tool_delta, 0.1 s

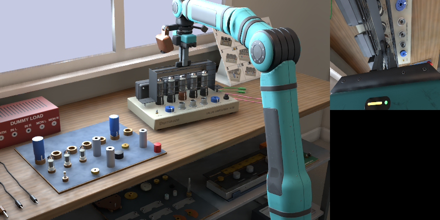R 79 548 1757, 0 100 0, 49 0 -87, 12. Camera 762, 0 40 92, 100 -1 0

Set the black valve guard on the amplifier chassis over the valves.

R501500502500500501488
